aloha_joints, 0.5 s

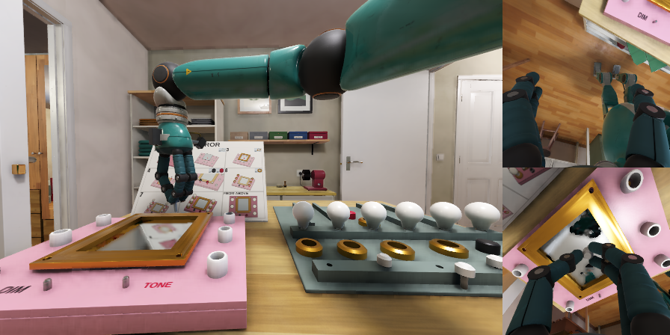R joints 118 32 -77 66 -83 93 21, 571 3 105, 0 0 -100, -78 -63 0, 7, tips 0 -13 145, 12 11 146, -12 11 147. L joints 28 120 23 127 -52 92 -39, 320 301 218, 0 0 -100, 0 -100 0, 126, tips 0 75 145, 12 -74 147, -12 -74 147. Torso joints 413. Base. Head -20 2. Camera 185 -31 173, 94 -34 -3, -34 -94 0
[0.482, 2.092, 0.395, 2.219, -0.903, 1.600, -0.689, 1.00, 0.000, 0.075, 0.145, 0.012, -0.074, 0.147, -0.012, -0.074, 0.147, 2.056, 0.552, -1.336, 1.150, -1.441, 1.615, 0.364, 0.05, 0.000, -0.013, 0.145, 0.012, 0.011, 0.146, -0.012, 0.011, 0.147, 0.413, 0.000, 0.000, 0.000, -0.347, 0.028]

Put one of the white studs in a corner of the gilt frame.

[0.478, 2.097, 0.396, 2.218, -0.900, 1.596, -0.691, 1.00, 0.000, 0.075, 0.145, 0.012, -0.074, 0.147, -0.012, -0.074, 0.147, 2.056, 0.553, -1.336, 1.149, -1.441, 1.615, 0.363, 0.00, 0.000, -0.006, 0.142, 0.012, 0.006, 0.144, -0.012, 0.005, 0.144, 0.413, 0.029, 0.073, -0.058, -0.346, 0.029]
